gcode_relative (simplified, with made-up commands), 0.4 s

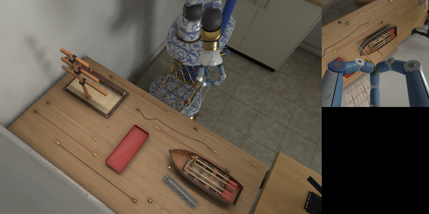R 487 304 392, 39 40 -83, 67 49 56, 6, tips 0 -12 131, 11 4 131, -10 4 131. Base. Camera 1043 386 1152, -42 -22 -88, -55 83 6

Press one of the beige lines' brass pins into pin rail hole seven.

G91 G1 X0.0 Y0.0 Z0.0 A0.0 B0.0 C0.0 S0.0
